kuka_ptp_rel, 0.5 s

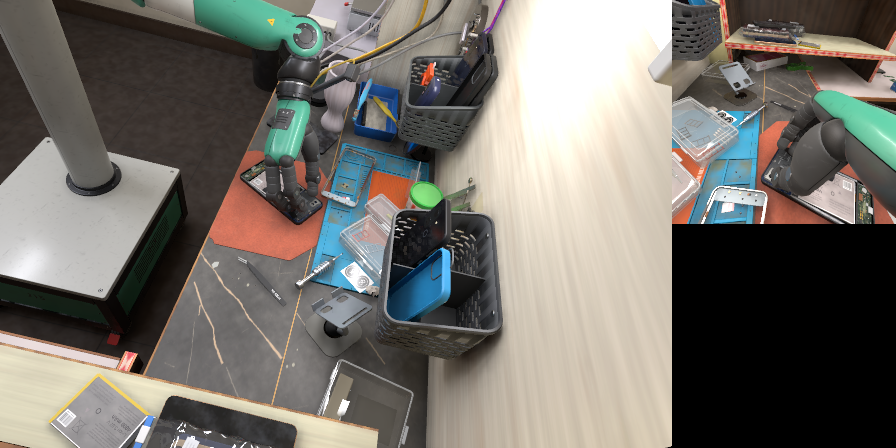R joints -97 39 37 -49 -81 136, 170 701 40, 21 39 -90, 94 -35 7, 30, tips 22 32 153, 30 82 155, 6 82 155. Camera 673 750 617, -62 3 -78, -17 97 17

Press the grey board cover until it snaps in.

PTP_REL {A1 -0.05, A2 1.27, A3 -4.06, A4 -0.37, A5 1.79, A6 2.15}
GRIP(14.4)
SET_thumb({thumb_x 0.4, thumb_y 6.2, thumb_z -0.6})
SET_index({index_x 0.0, index_y -4.1, index_z -1.5})
SET_middle({middle_x 0.2, middle_y -1.7, middle_z -0.7})
